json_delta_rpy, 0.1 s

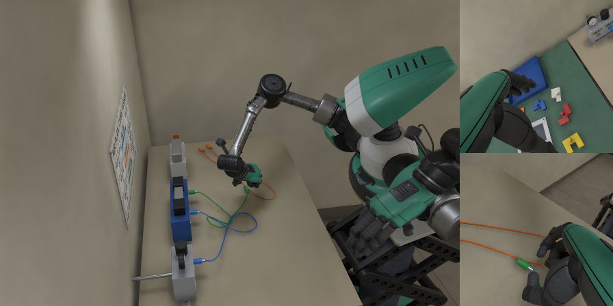R 455 -238 58, 11 -38 -92, -97 -24 -2, 13, tips 18 27 106, 18 67 108, 7 44 74, -10 40 66, -22 39 60. L 357 402 377, 0 0 -100, -100 0 0, 96, tips 15 12 123, 21 -106 124, 4 -106 125, -13 -107 122, -28 -104 102. Base. Camera 752 881 939, -18 -82 -54, -97 23 -3

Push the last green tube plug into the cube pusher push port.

{"right": {"position": {"x": -0.6, "y": -0.9, "z": -6.6}, "rotation": {"roll": -0.2, "pitch": 0.2, "yaw": -2.1}, "grip": 0.13}}
